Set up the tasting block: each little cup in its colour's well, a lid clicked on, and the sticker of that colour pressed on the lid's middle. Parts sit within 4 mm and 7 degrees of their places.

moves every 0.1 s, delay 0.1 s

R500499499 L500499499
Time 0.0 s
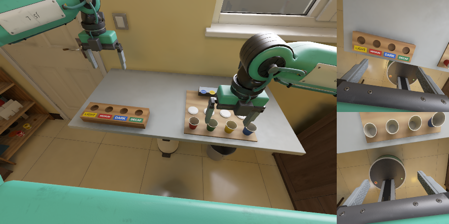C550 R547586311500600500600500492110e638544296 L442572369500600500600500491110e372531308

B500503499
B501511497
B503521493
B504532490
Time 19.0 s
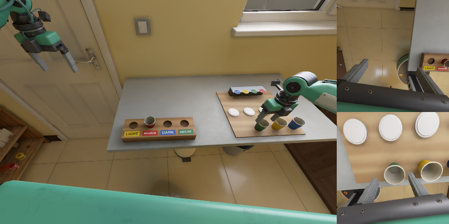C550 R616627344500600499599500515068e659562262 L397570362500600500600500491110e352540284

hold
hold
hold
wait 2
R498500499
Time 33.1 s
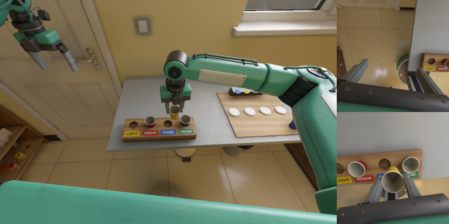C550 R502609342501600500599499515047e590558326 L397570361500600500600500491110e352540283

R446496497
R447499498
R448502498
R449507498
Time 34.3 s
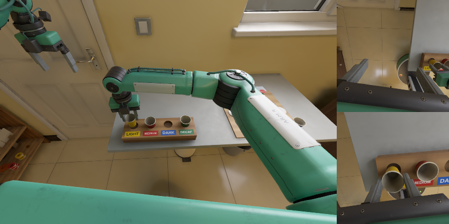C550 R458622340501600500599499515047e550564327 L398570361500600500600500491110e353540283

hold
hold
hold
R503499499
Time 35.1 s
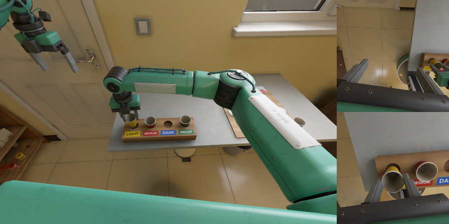C550 R458622340501600500599499515047e550564327 L398570361500600500600500491110e353540283

R501507500
R502511500
R502514500
R501512500
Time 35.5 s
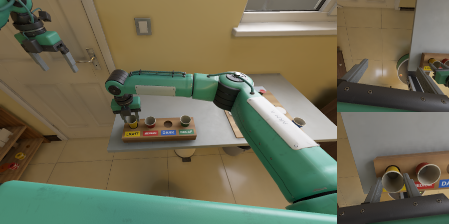C550 R458627341501600500599499515047e551567327 L398570361500600500600500491110e353540283

R501508499
R501505499
R501502499500500500515
hold
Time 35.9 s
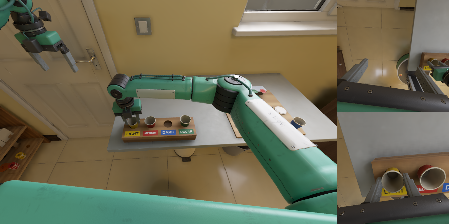C550 R458629341501600500599499515049e551569327 L398570361500600500600500491110e353540283

hold
hold
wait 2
R501493499
R501484499
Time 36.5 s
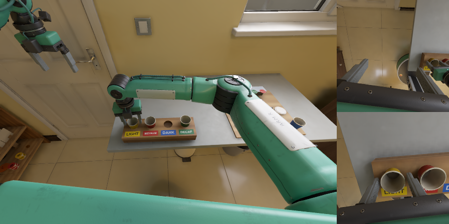C550 R458628341501600500599499515062e550568327 L398570361500600500600500491110e353540283

R505472499
R511464499
R528470499e525482504
R544483500
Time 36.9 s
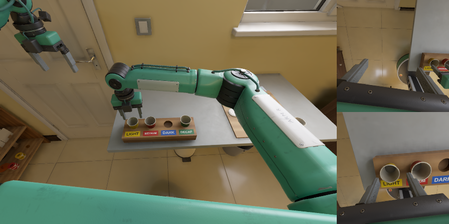C550 R462617341500600500599500515062e553564328 L398570361500600500600500491110e353540283

R554493500
R556499500
R555503500
R554503500e548503492
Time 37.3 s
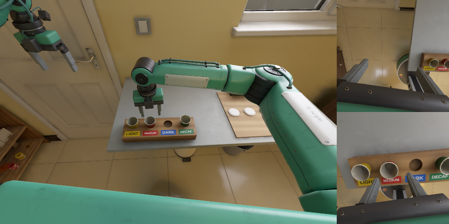C550 R487615342500600500599500515062e580562328 L398570361500600500600500491110e352540283

R554503500e550499489
R555503500
R555503500
R555502500500500500503
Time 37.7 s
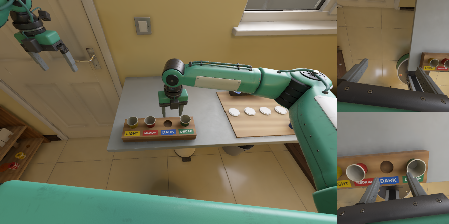C550 R508616342500600500599500515062e597561324 L397570361500600500600500491110e352540283

R555503500
R555503500e545498475
R555502500
R556502500
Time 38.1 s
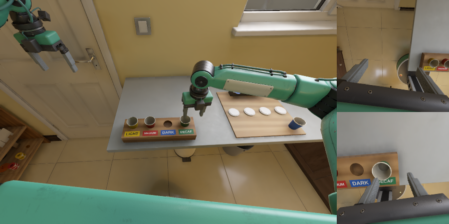C550 R532618343500600500599500515065e618562314 L397570361500600500600500491110e352540283

R555503500
R555503500
R555502500
R555502500e529498467
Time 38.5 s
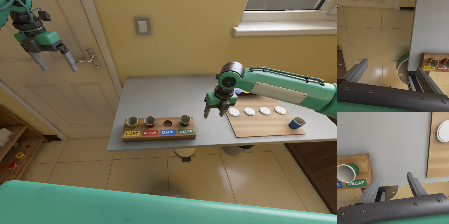C550 R556619344500600500599500516065e635563300 L397570361500600500600500491110e352540283

R555503500e526497467
R556503500e524496467
R555503500
R555502500
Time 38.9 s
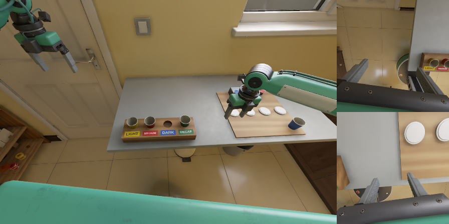C550 R580620345500600500599500515065e648561284 L397570361500600500600500491110e352539284

R554501500
R554502499500500499500
R555503500e511497475
R554503500500500499503e509496478
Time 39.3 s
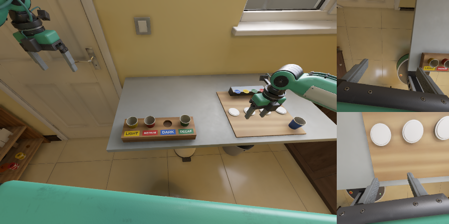C550 R606622345500600499599500516065e657561267 L397570361500600500600500491110e352540284

R555503500e508496479
R554503500
R554501500
R553502499
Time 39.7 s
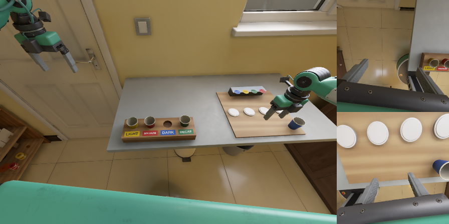C550 R628624346500600499599500516068e660560260 L397570362500600500600500491110e352540284

R554502500
R552502500
R549503500
R543505499
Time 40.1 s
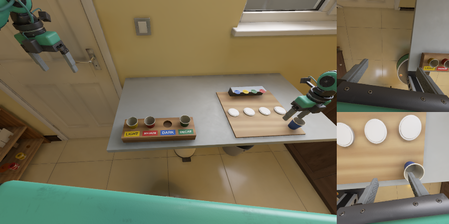C550 R651625347500600499599500516068e661561255 L397570362500600500600500491110e352540284

R529506499
R516506499
R506504500
hold
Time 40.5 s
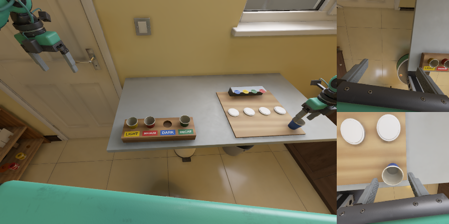C550 R663628347500600499599500515068e661562254 L397570362500600500600500491110e352540284

R499499499
hold
hold
hold
R498499500
